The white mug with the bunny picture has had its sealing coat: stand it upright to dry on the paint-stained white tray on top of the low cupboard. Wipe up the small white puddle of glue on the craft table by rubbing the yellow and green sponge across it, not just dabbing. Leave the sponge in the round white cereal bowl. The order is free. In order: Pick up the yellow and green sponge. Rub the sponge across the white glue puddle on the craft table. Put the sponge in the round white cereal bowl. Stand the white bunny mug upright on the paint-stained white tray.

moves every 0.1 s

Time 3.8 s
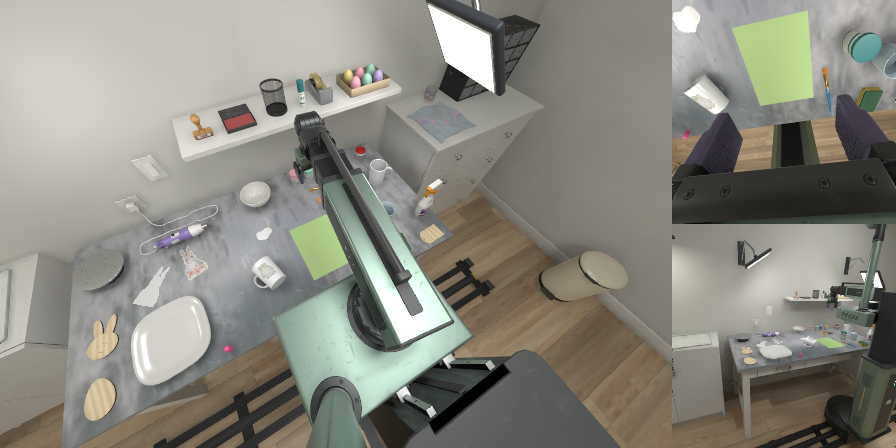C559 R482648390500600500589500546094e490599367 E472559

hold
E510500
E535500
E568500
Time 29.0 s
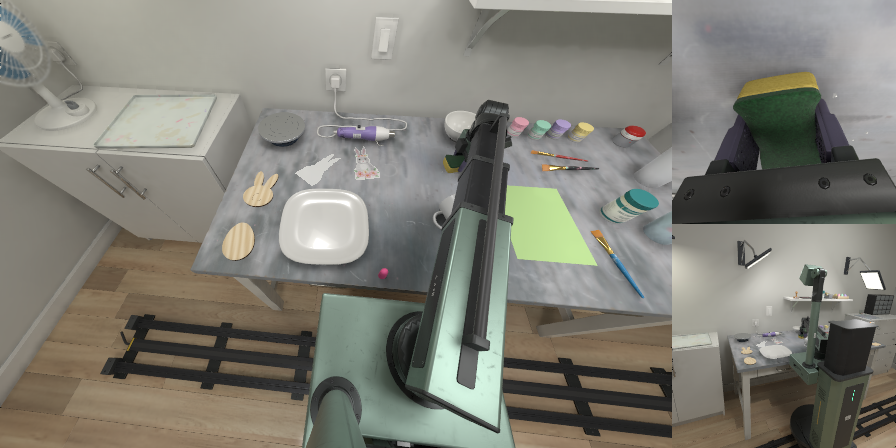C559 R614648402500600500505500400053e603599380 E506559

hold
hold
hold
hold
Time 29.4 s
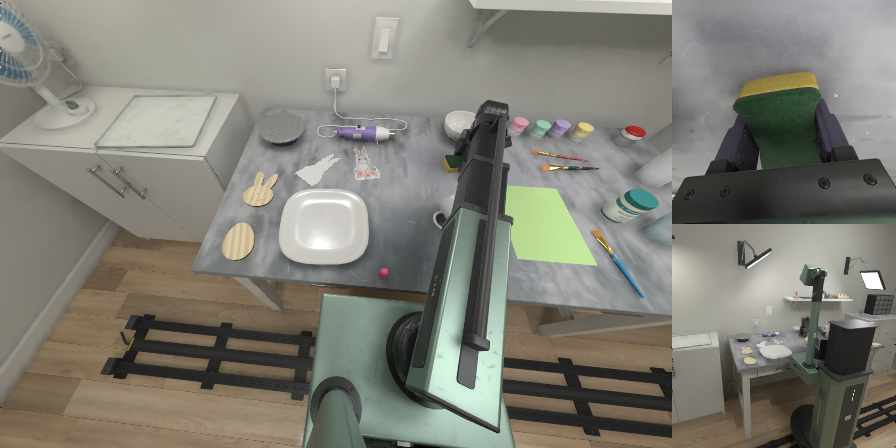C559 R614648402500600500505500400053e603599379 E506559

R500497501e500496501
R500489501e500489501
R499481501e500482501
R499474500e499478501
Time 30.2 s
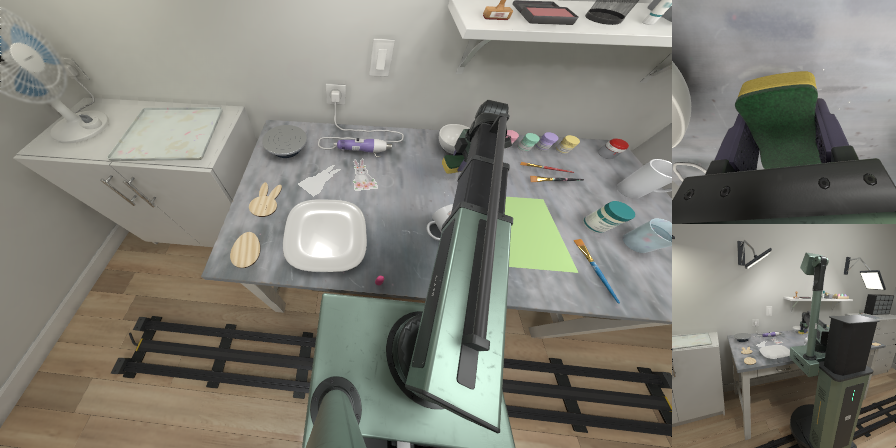C559 R614648402500600500505500400053e603601379 E506559

R500475500e500479501
R500482500e500482501
hold
R500499500
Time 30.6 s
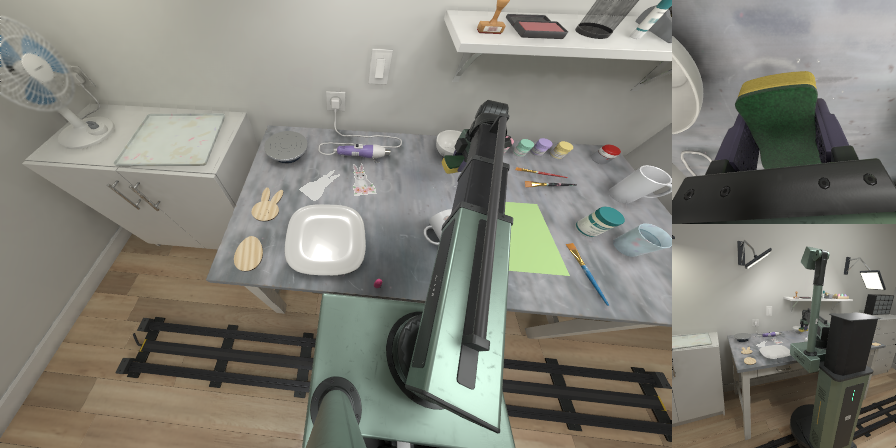C559 R614648402500600500505500400053e603599379 E506559

hold
hold
R504500514500505500500
R508500528500511500500
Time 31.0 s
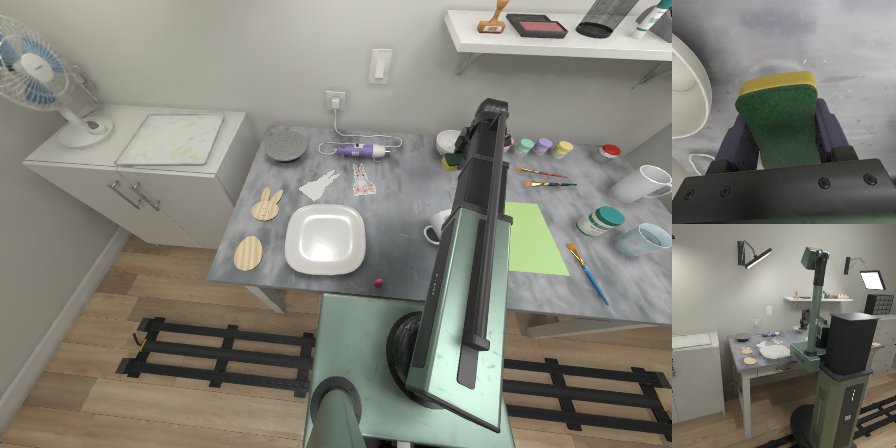C559 R615648406500600500499500400053e604599382 E506559

R511500537500514500500
R513500541500516500500
R513500544500517500500
R513500544500517500500
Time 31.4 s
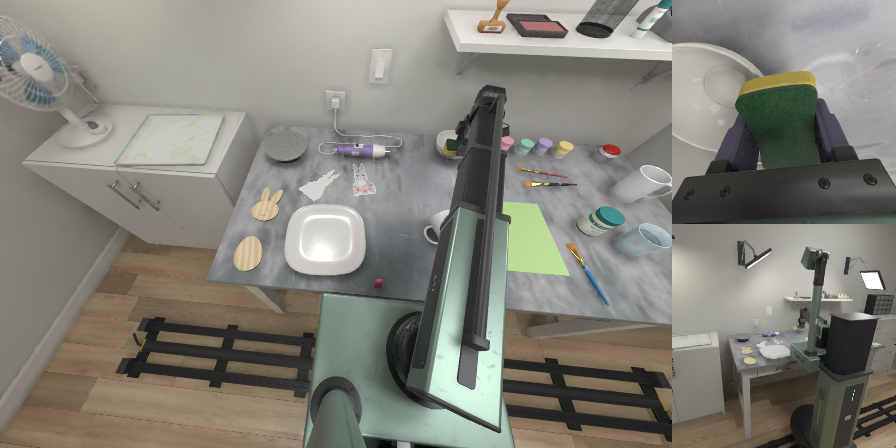C559 R621648425500600500475500403053e610599399 E506559

R513500543500516500500
R513500541500516500500
R510500533501513500500
R507500523501509499500
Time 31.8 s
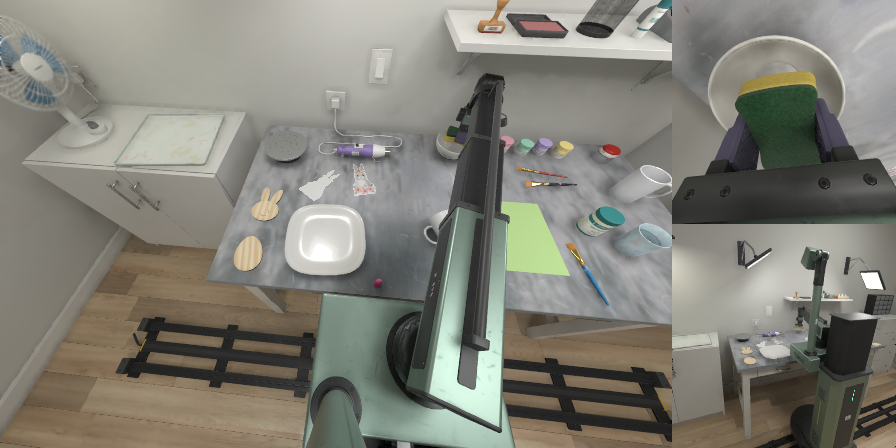C559 R626648441500600500454500411053e616599417 E506559

R503500512
R501500504500501500500
hold
hold
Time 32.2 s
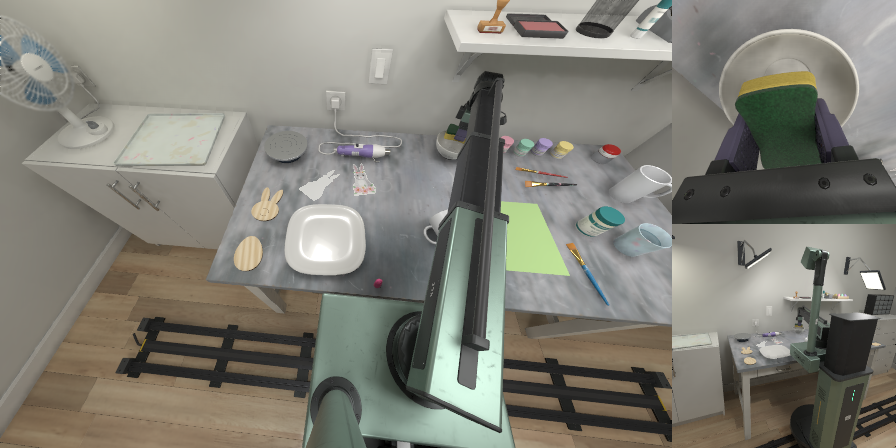C559 R626648443500600500452500412053e616599420 E506559

hold
R500505500e500505499
R500513500e500513500
R500521500e500519500
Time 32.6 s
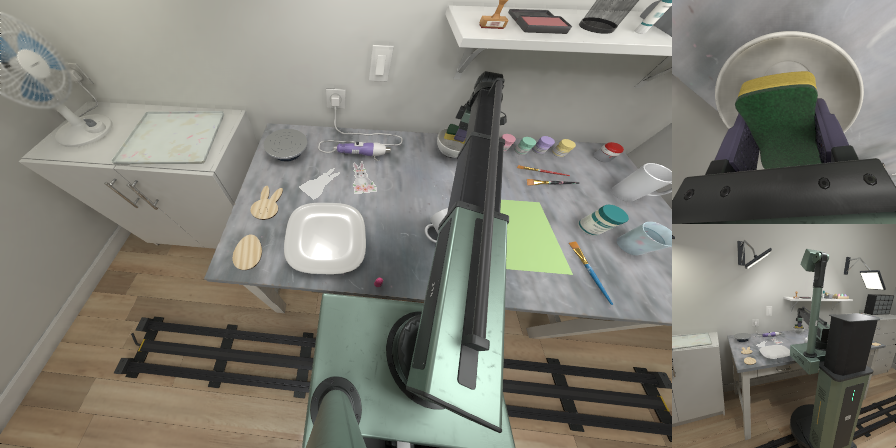C559 R626648443500600500452500412053e616598420 E506559

R500526500e500522500
R500527500e500522500
R500525500e500522500
R500519500e500519500
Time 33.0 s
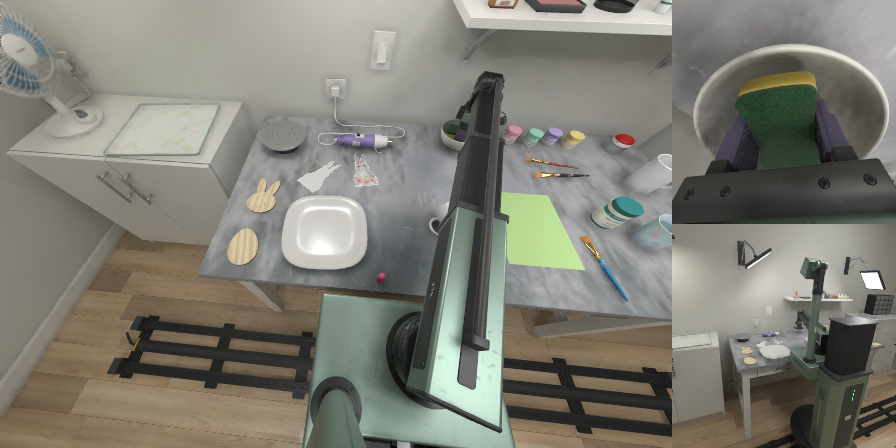C559 R626648443500600500452500412053e616598420 E506559

R500510500e500510500
hold
hold
hold
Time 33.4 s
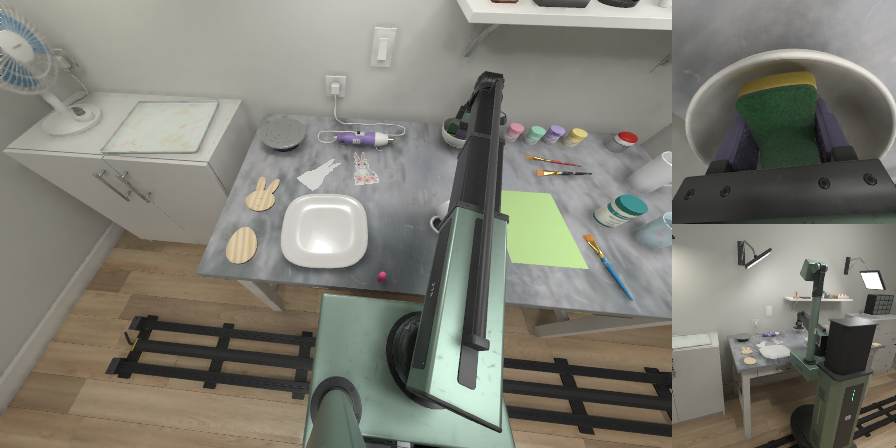C559 R626648443500600500452500412053e616599420 E506559

hold
R500500500500500500523
hold
hold
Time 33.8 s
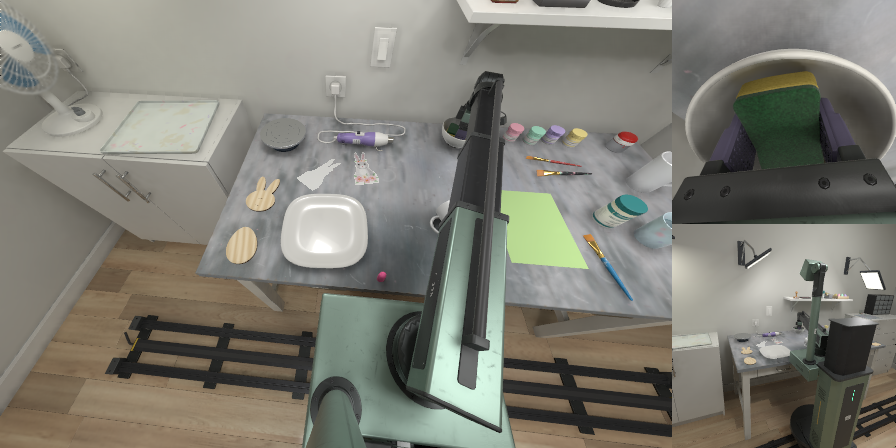C559 R626648443500600500452500412066e616599420 E506559

hold
hold
hold
hold
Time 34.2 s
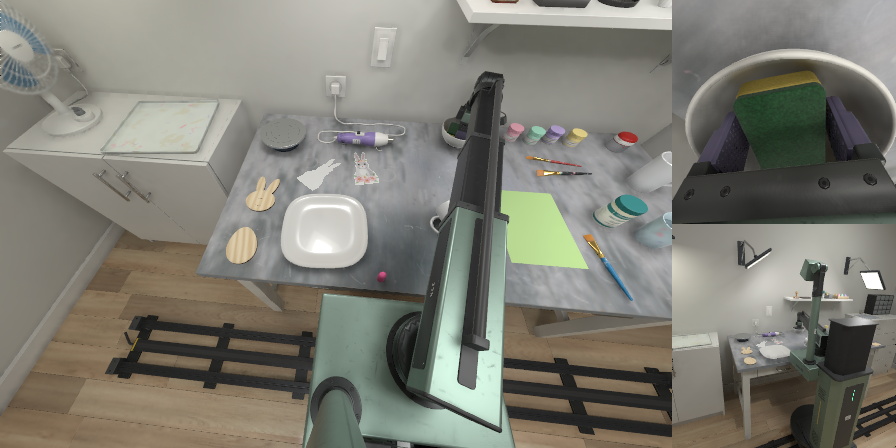C559 R626648443500600500452500412076e616599420 E506559

hold
R500497500
R500491500e500491500
R500483500e500484500
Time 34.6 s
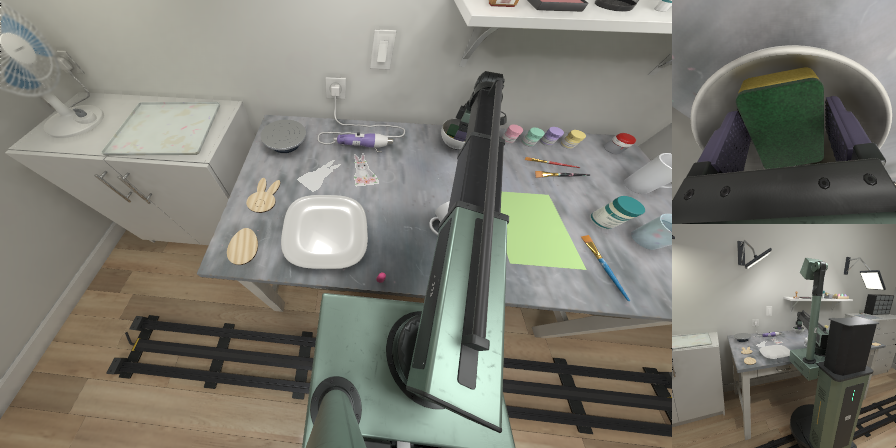C559 R626648443500600500452500412076e616600420 E506559

R500477500e500479500
R500473500e500478500
R500471500e500478500
R500472500e500479500
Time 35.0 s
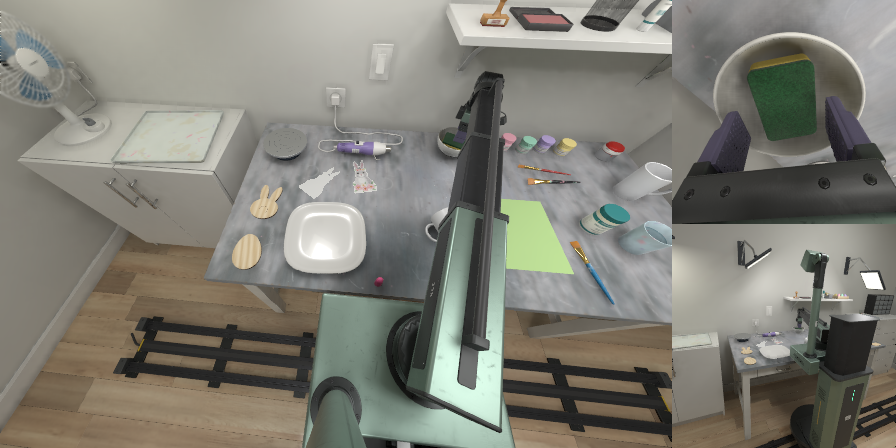C559 R626648443500600500452500412076e616601420 E506559

R500475500e500479500
R500483500e500483500
hold
hold
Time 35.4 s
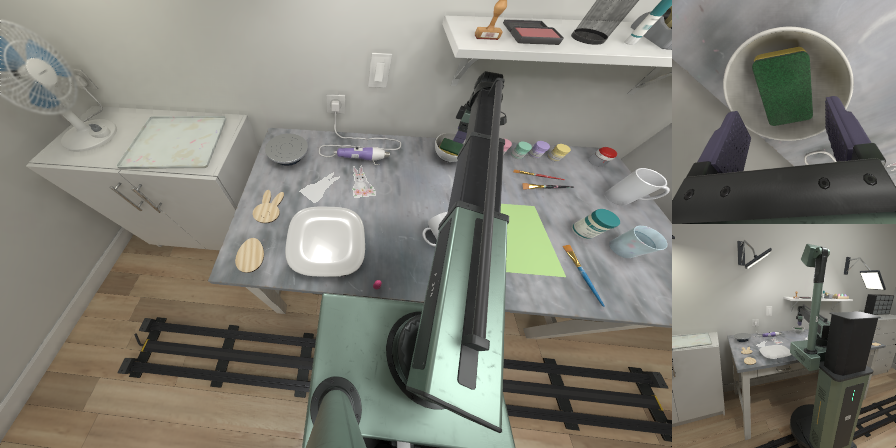C559 R626648443500600500452500412076e616599420 E506559

hold
hold
R495500485500504500518
R490499469499507500500
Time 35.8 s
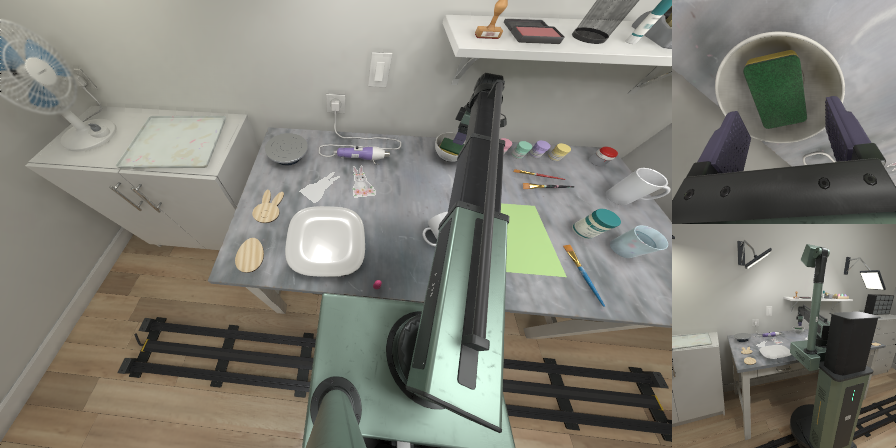C559 R625648438500600499449500414076e615599417 E506559

R487499457499509499500
R486500453498511499500
R485500450498512499500
R485500450498512499500
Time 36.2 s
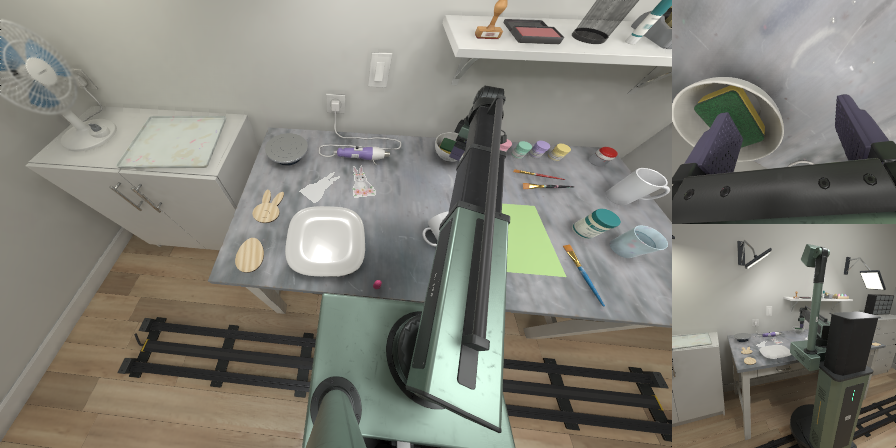C559 R618648417501600497435499424094e608599398 E506559

R484500450498511500500
R484500450498511500500
R484500450498512499500
R485499450498512499500
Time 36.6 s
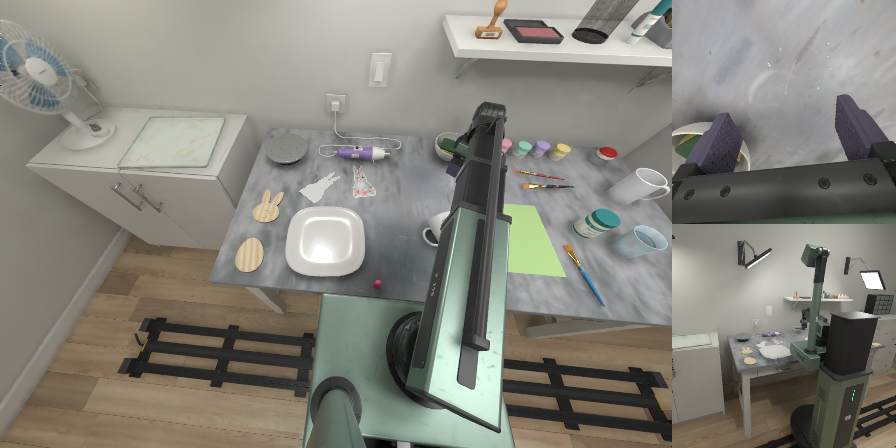C559 R611648395502600495423498437094e601599377 E506559

R485500450498512499500
R484500450498511499500
R484500451498511499500
R485499451498512499500
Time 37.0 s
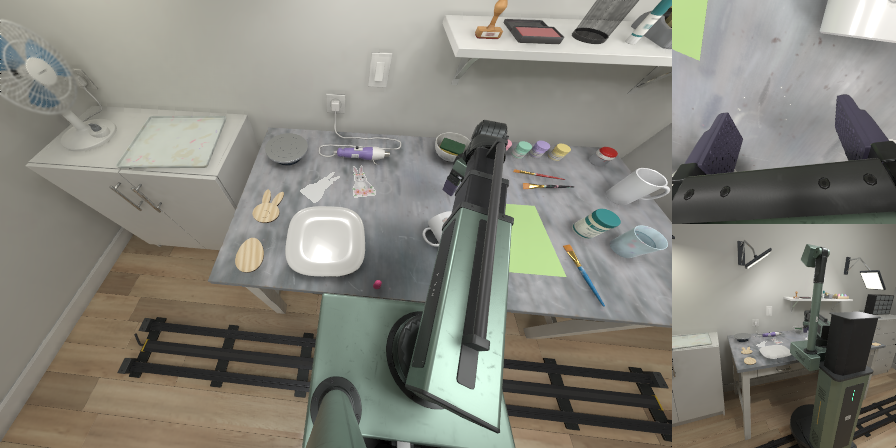C559 R604648373502600492412498452094e593599357 E506559

R484499450498512499500
R484500450498512499500
R485500450499512498500
R485500452499512498500
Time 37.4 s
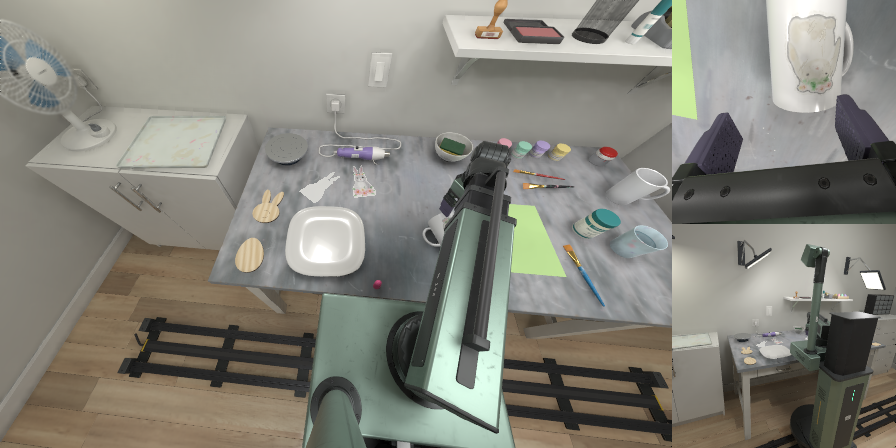C559 R597648351503599490405500469094e585599336 E506559

R487499461498510499500
R491499473498507500500
R496500486499503500500
R499500496
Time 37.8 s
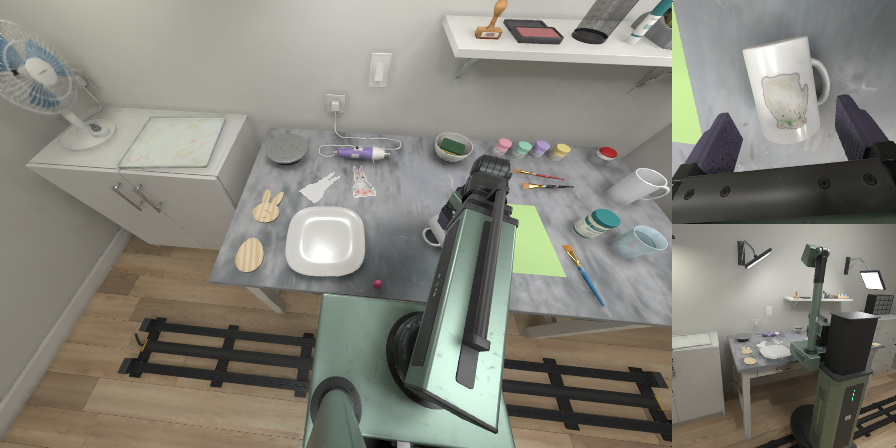C559 R593648341503599489403500477094e581599324 E506559

hold
hold
hold
R500504500e500504500
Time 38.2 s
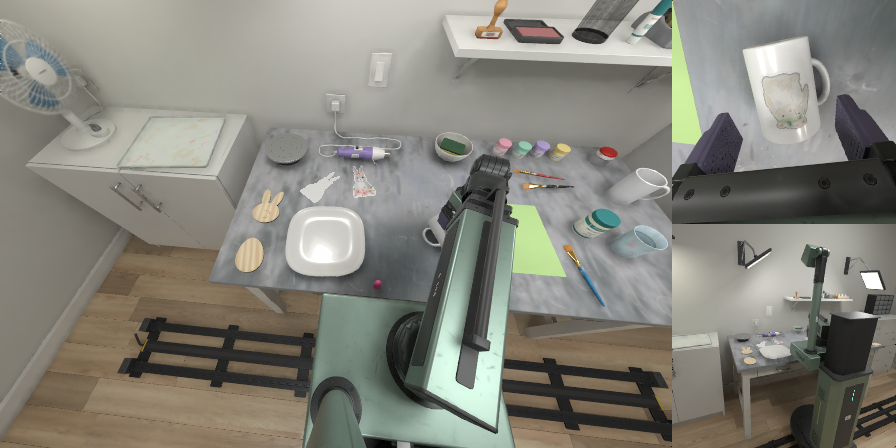C559 R593648341503599488403500477094e581599324 E506559

R500512500e500512500
R500521500e500519500
R500527500e500522499
R500528500e500522499
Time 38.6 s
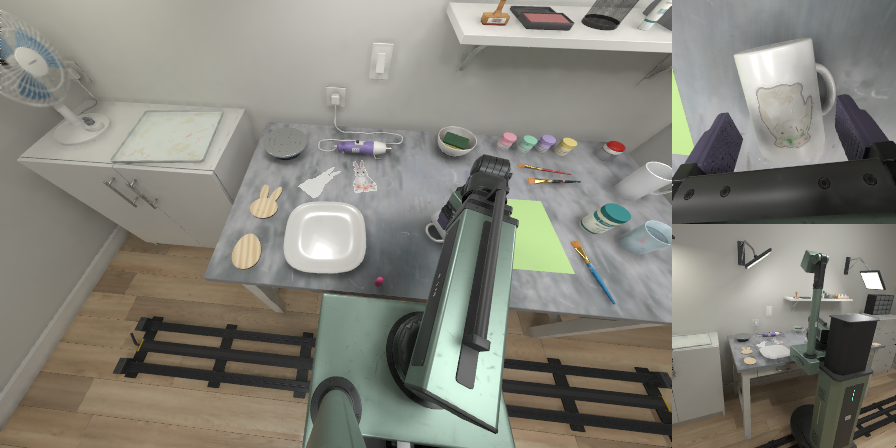C559 R593648341502599489403500477094e581598324 E506559

R500528500e500522500
R500528500e500521500
R500524500e500521501
R500516500e500516501
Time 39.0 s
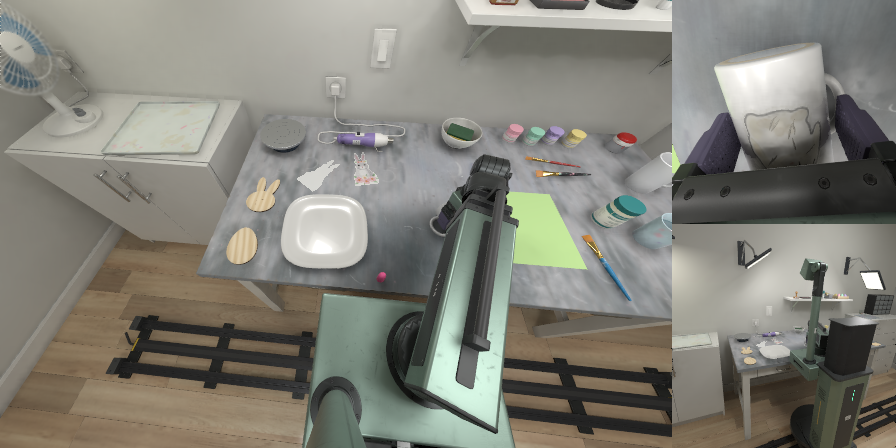C559 R593648341503599489403500477094e581598324 E506559

hold
hold
hold
hold
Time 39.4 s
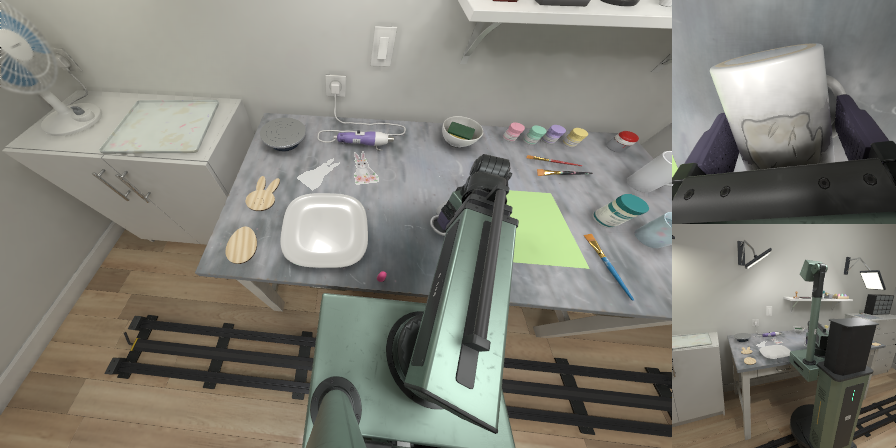C559 R593648341503599488403500477094e581599324 E506559

hold
R500500500500500500460
R500500500500500500460
R500500500500500500460
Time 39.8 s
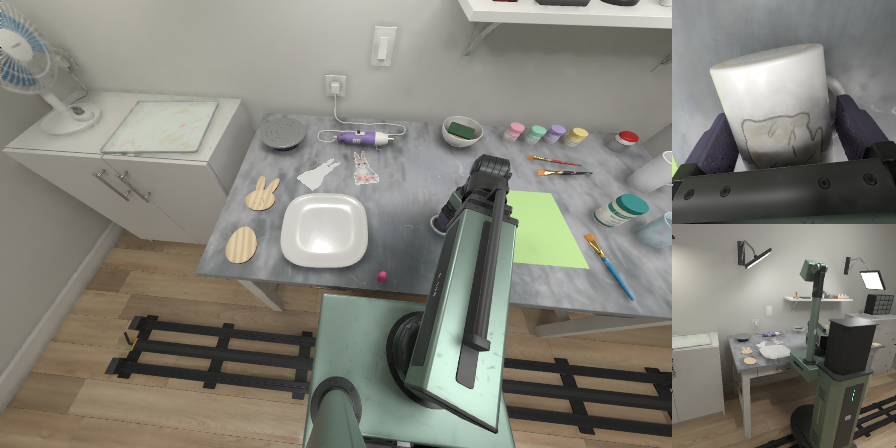C559 R593648341503599488403500477093e581599324 E506559

hold
R500500500500500500460
R500500500500500500490
R500500500500500500490
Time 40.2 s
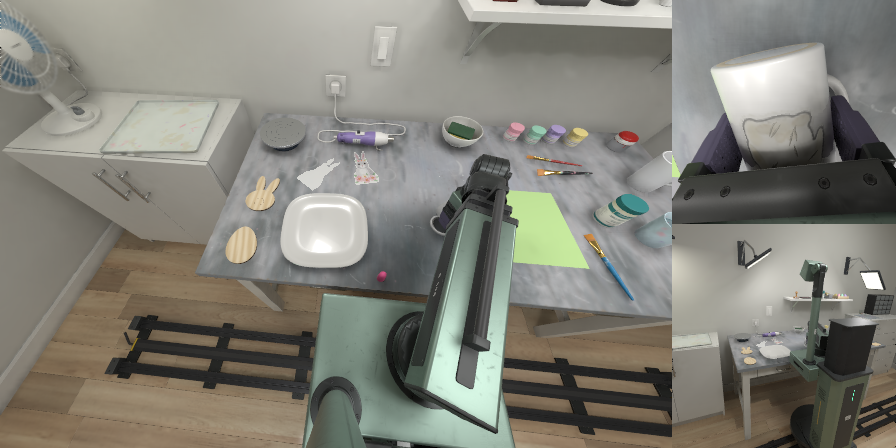C559 R593648341503599488403500477084e581599324 E506559

R500500500500500500490
hold
hold
hold
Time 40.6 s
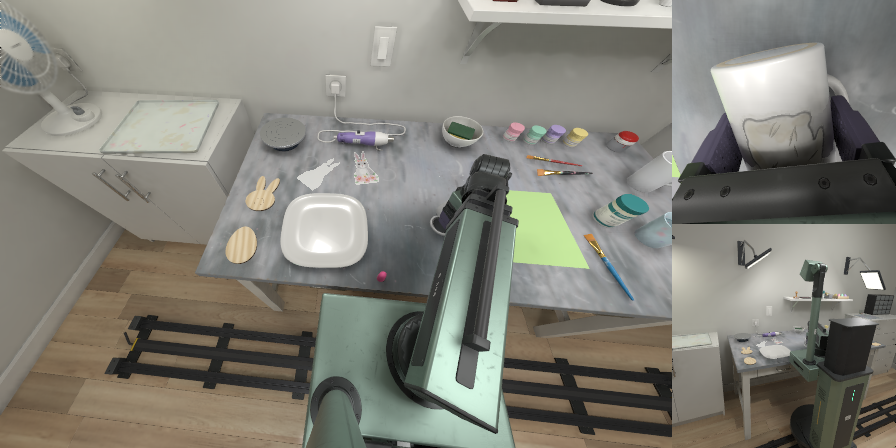C559 R593648341503599488403500477084e581599324 E506559

hold
R500498500
R500491500e500491500
R500482500e500483500
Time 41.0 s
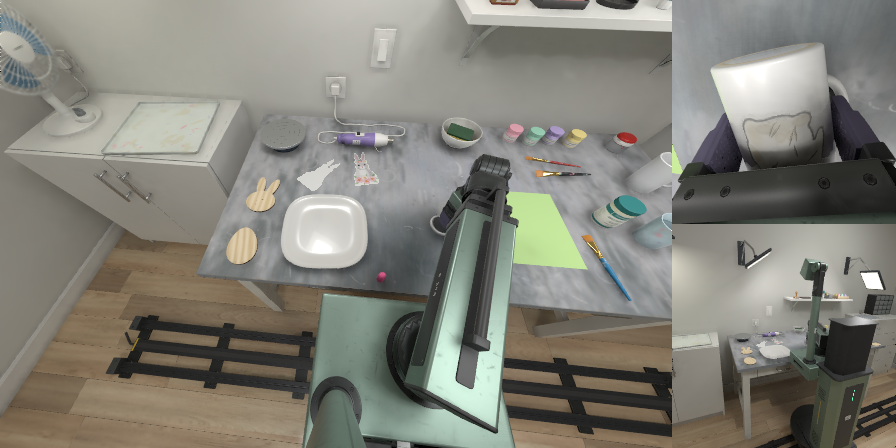C559 R593648341503599489403500477084e581600324 E506559

R500476500e500478501
R500473500e500478501
R500475500e500478501
R500480500e500481500
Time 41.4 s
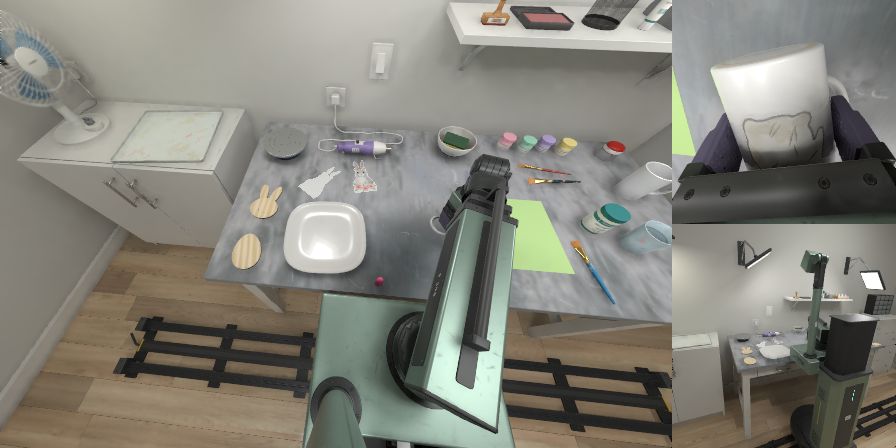C559 R593648341503599488403500477084e581601324 E506559

R500489500
R500497500
hold
hold
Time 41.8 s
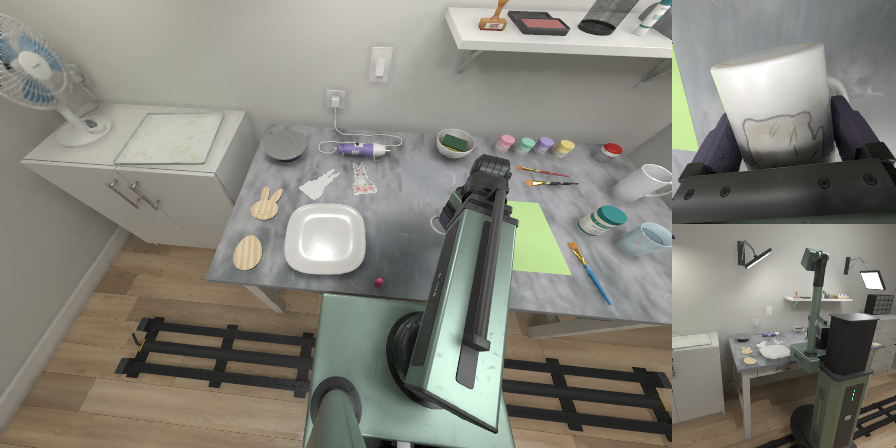C559 R593648341503599489403500477084e581599324 E506559

hold
B500501500
B500508500
B499520500
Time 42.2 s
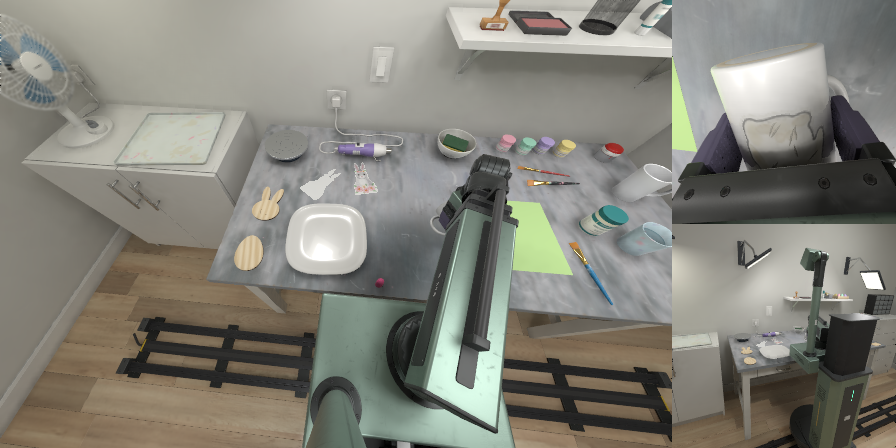C559 R593648341502599489403500477084e581599324 E506559

B499532500
B500543500
B500551500
B500558500
